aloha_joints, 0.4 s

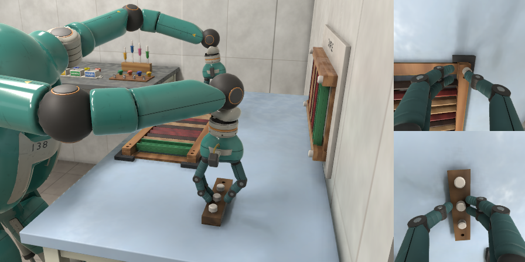R joints 100 33 -66 57 -96 93 46, 609 -84 38, -3 0 -100, -100 1 3, 24, tips 0 -21 146, 12 20 147, -12 20 147. L joints 98 100 -97 76 -69 66 -7, 483 595 59, 15 0 -99, 99 0 15, 18, tips 0 18 144, 12 -17 147, -12 -18 147. Torso joints 433. Base. Camera 724 -796 458, -21 91 -35, 97 23 1
[1.711, 1.742, -1.689, 1.319, -1.202, 1.148, -0.122, 0.15, 0.000, 0.018, 0.144, 0.012, -0.017, 0.147, -0.012, -0.018, 0.147, 1.752, 0.568, -1.160, 0.996, -1.668, 1.625, 0.797, 0.19, 0.000, -0.021, 0.146, 0.012, 0.020, 0.147, -0.012, 0.020, 0.147, 0.433, 0.000, 0.000, 0.000]

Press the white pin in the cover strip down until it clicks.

[1.702, 1.745, -1.696, 1.317, -1.199, 1.170, -0.134, 0.16, 0.000, 0.020, 0.148, 0.012, -0.018, 0.147, -0.012, -0.018, 0.147, 1.760, 0.566, -1.160, 0.993, -1.669, 1.629, 0.798, 0.19, 0.000, -0.021, 0.146, 0.012, 0.020, 0.147, -0.012, 0.020, 0.147, 0.432, 0.000, 0.000, 0.000]
